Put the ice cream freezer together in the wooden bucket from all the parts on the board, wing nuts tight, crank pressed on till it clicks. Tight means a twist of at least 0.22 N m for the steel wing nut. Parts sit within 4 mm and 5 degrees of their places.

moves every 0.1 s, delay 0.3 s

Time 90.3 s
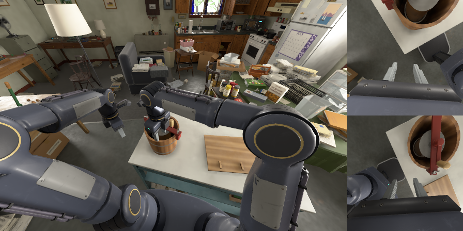C545 R484614329500600501552499585044e547545284 L430627343500600500565500424044e428538270

done
